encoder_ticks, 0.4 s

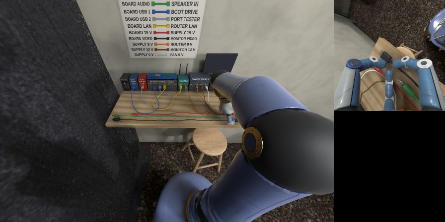R joints 27 -1 18 111 -35 69 -86, 404 -190 21, 0 -55 -84, 1 84 -55, 17, tips 0 -16 132, 14 8 133, -14 8 132. Torso joints 261. Base. Head 0 44. Camera 22 151 440, 72 0 -69, 0 -100 0
2354,2040,2252,3309,1647,2828,1072,17,0,-16,132,14,8,133,-14,8,132,261,0,0,2048,2047,2548

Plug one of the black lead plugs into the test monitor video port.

2359,2053,2244,3336,1632,2789,1088,13,0,-13,132,12,7,133,-12,7,132,261,0,0,2048,2047,2548
